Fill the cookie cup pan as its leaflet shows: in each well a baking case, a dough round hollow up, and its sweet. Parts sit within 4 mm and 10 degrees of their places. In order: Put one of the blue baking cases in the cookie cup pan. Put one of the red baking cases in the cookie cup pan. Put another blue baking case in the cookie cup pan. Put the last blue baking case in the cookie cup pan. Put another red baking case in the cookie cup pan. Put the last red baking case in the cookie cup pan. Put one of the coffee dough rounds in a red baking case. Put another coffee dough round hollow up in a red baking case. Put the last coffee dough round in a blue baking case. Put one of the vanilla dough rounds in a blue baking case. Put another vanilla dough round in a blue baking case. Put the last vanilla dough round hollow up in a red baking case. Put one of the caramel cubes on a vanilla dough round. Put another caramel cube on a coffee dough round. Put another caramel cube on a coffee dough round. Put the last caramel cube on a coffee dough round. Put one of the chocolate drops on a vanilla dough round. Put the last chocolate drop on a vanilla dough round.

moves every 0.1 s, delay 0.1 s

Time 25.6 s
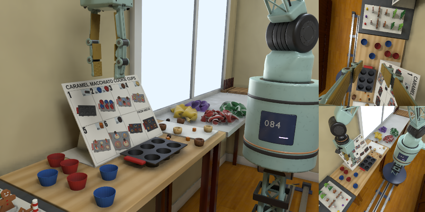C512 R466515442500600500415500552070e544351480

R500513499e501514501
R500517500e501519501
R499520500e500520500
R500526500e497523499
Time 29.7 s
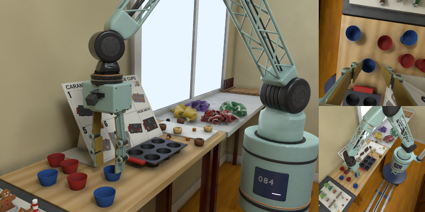C512 R465585443501600500415501552070e538414478

hold
R499498500
R500492500
R503484499
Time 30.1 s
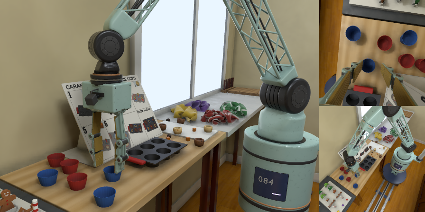C512 R465583443500600500415500552070e538413478

R505481498
R507487496
R508494495
hold
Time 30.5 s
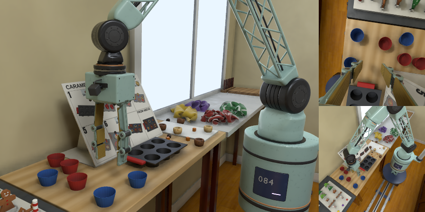C512 R468578441500600500415500552070e543410479

hold
hold
R500500500
R501500500
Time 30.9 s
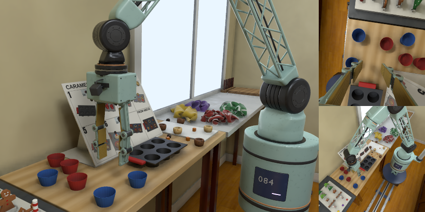C512 R468577441500600500415500552070e543410478

R506499497
R513497494
R522496489
R530496486
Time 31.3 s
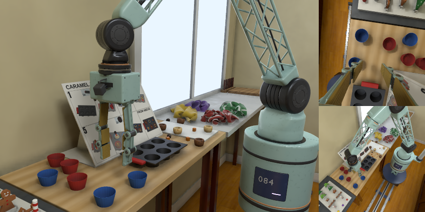C512 R474576439500600500415500552070e547408478

R532497485
R530499486
R522502489
R514504493
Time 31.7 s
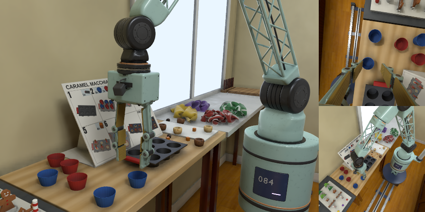C512 R486576433499600501415499552070e555404475

R506504498
hold
hold
hold
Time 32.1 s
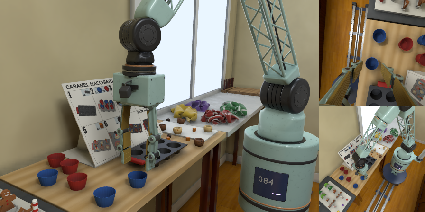C512 R488577432500600500415499552070e555404474

R499510500
R499519500
R499521500
R500514500
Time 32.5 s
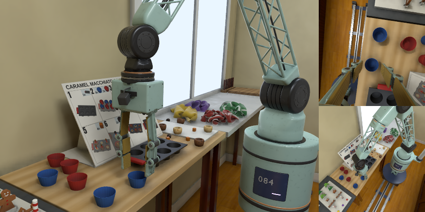C512 R488583432500600500415500552070e551407472

R500508500
R500504499
hold
R500500500
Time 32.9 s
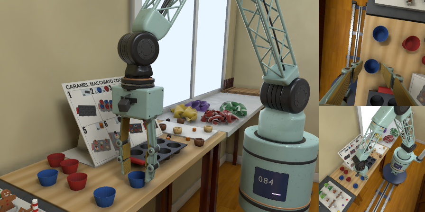C512 R488585432500600500415500552070e550408471

hold
hold
R500500500500500500480
hold
hold
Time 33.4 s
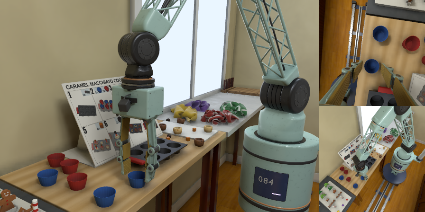C512 R488585432500600500415500552070e550408471

hold
hold
hold
R500499500
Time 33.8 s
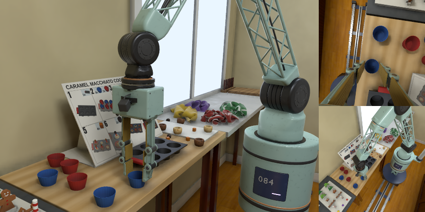C512 R488585432500600500415500552053e550408471

R500494500500500500495
R500487500
R500477500
R501471503
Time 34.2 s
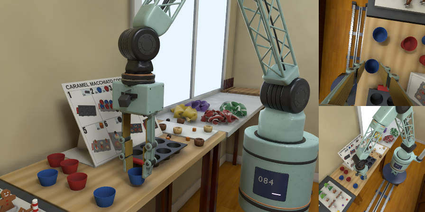C512 R488580432500600500415500552053e553406474

R503467512
R505468525
R508476541500501499500
R511486553
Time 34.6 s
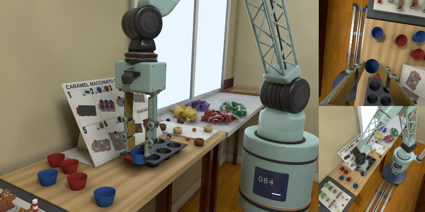C512 R489567443499600499415500552053e562398484

R513495560501501499500
R514498562
R513501561502501499500
R513501562
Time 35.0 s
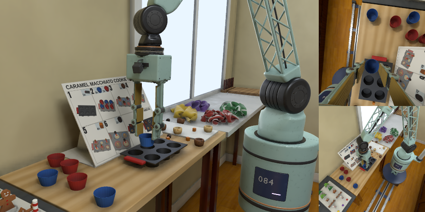C512 R494565469499600497415501553053e568392498

R513501561503501499500
R513501559
R512502554
R510504548504501500500
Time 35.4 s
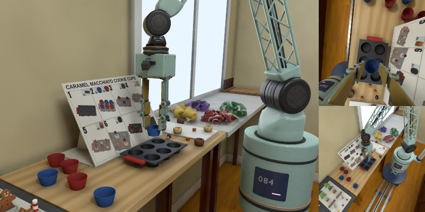C512 R499566494500600497416502554053e573390510

R508506538
R506509530
R505511519503500499500
R502511510
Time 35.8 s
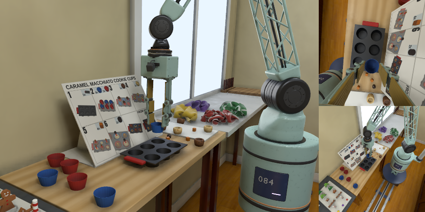C512 R502569507500600499417501555053e572389515

R501507504
hold
hold
hold
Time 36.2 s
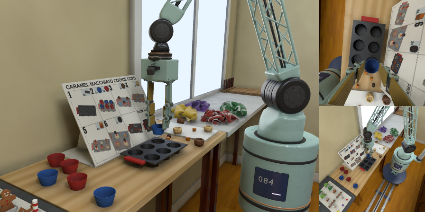C512 R502571508500600500416500555053e571390515

R500510500
R499521499
R499527499
R500524500
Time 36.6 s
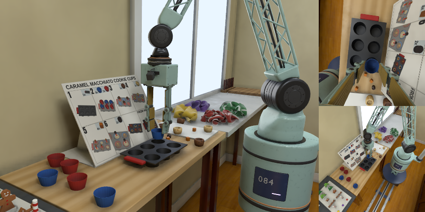C512 R502578508501600500416501555053e564393514

R500519500
R500513500
R500507500
R500503500500500500514
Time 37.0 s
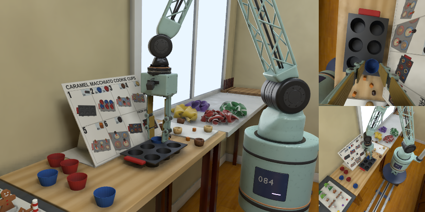C512 R502584508500600500416500555053e558396513

R500501500500500500509
R500500500
hold
hold
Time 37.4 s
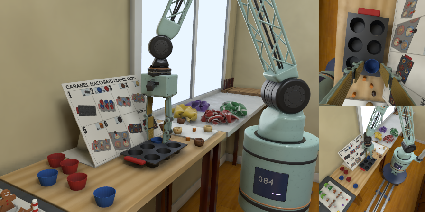C512 R502584508500600500416500555062e558396513

hold
R500494500
R500486499500500500508
R498478496
R493476491
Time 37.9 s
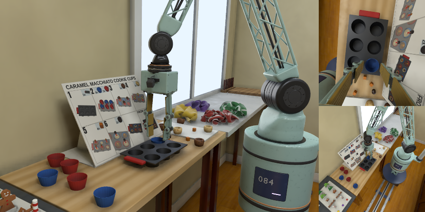C512 R502579507500600500417500555070e563393514

R484479479
R475485466
R467493456
R464498451
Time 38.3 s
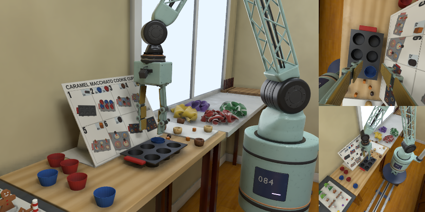C512 R492572494500600501417499555070e563394507

R462501448
R462501448
R462501448
R462501448
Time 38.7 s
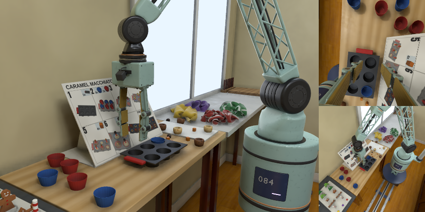C512 R477572472501600502417500555070e552400495

R462501448
R462502449
R463502449
R464502450
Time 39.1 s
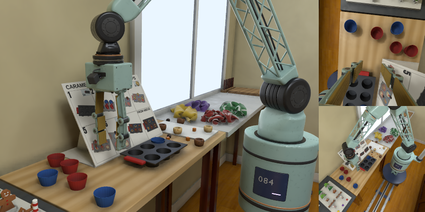C512 R461572450502600502417500555070e542409483

R467503455
R470504460
R476507468
R481510474
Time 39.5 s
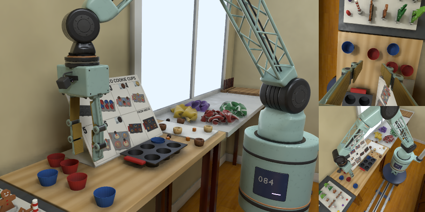C512 R449573432502600502417500555070e533418474

R488511484
R493511492
R497507497
hold
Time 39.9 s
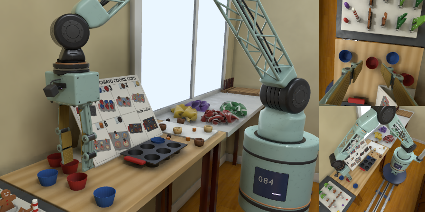C512 R446577428501600501416500555070e530422470

R500500500
hold
R500502500
R500510500
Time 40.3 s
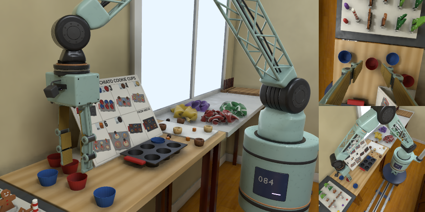C512 R446577428500600500416500555070e530422471

R500519500
R500521500
R500515500
R500507500
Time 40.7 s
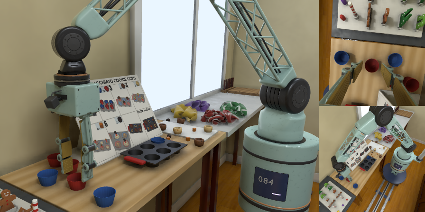C512 R446585428500600500416500555070e527425469

R499503500
R500501500
hold
hold
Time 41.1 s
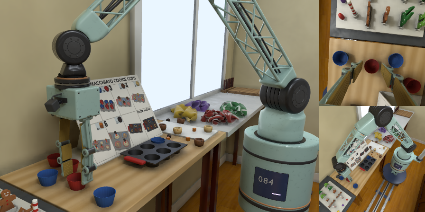C512 R446585428500600500416500555070e527426469

hold
R500500500500500500480
hold
hold
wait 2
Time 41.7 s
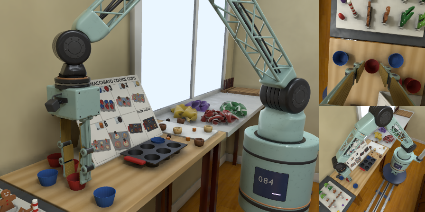C512 R446585428500600500416500555054e527426469

hold
R500497500
R500490500500500500495
R500480500
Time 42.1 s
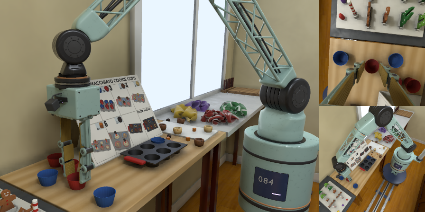C512 R446583428500600500416500555053e527425469

R501471501
R507466506
R517466515
R529472525
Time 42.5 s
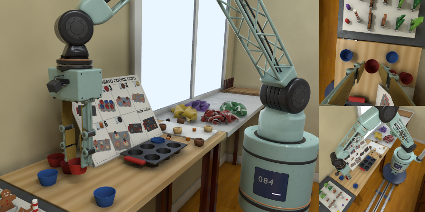C512 R449570431499600500416499555053e535417474

R540483535
R547493541
R550497543
R550499543
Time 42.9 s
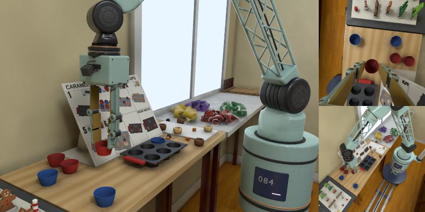C512 R467565447498600499417499555053e551403486

R550500543
R549501543
R549500543
R547501541
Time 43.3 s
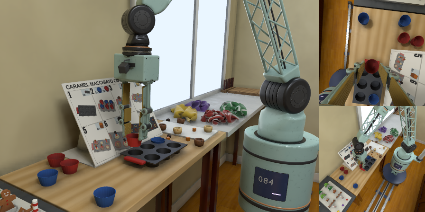C512 R488565466498600498417499555053e565394496

R543502537
R536505531
R529507525
R520509518
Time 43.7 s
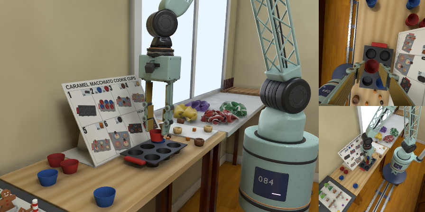C512 R505568481499600499417500555053e574390503

R511510510
R505509504
R502505501
hold
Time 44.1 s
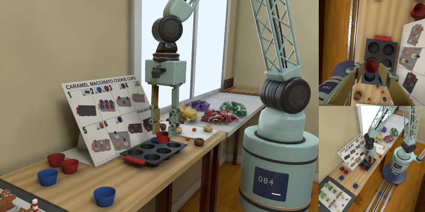C512 R507570483500600500416500555053e573390503

hold
R500511500
R500521500
R499527500
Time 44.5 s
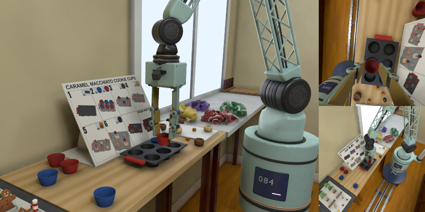C512 R507575483500600500416500555053e569392502

R500524500
R500519500
R500513500
R500507500
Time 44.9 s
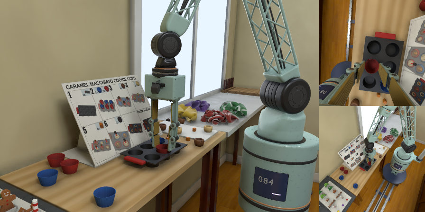C512 R507583483500600500416500555053e561395500

R500503500500500500514
R501500500500500500509
hold
hold
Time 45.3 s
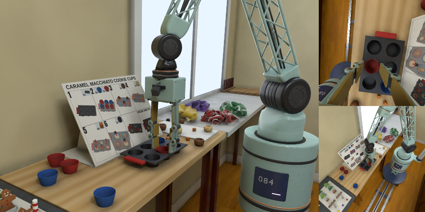C512 R507584483500600500416500555067e560396499

hold
hold
hold
hold
hold
